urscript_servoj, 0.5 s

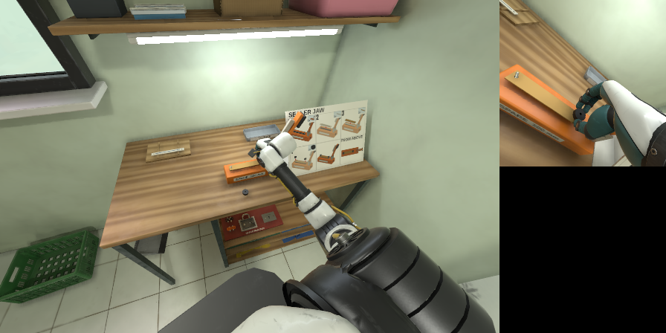R joints 11 33 103 17 -68 22, 517 -426 889, 14 -5 -99, 96 -25 15, 19, tips 14 30 124, 24 64 125, 6 64 124, -10 42 56, -22 41 51. Torso joints 348. Base. Head -34 45. Camera 75 -51 1449, 56 -39 -73, -56 -83 2
servoj([0.1919, 0.5814, 1.8024, 0.3019, -1.1857, 0.3893])
rq_move(205)
set_thumb([0.014, 0.030, 0.124])
set_index([0.024, 0.064, 0.125])
set_middle([0.006, 0.064, 0.124])
set_ring([-0.010, 0.042, 0.056])
set_little([-0.022, 0.041, 0.051])
set_torso([0.348])
set_base([0.000, 0.000, 0.0000])
set_head([-0.5947, 0.7870])

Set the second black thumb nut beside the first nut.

servoj([0.1839, 0.6179, 1.8104, 0.3715, -1.1665, 0.3651])
rq_move(244)
set_thumb([0.015, 0.045, 0.120])
set_index([0.023, 0.055, 0.122])
set_middle([0.006, 0.058, 0.122])
set_ring([-0.010, 0.043, 0.056])
set_little([-0.021, 0.042, 0.051])
set_base([0.000, 0.000, -0.0001])
set_head([-0.5921, 0.7879])
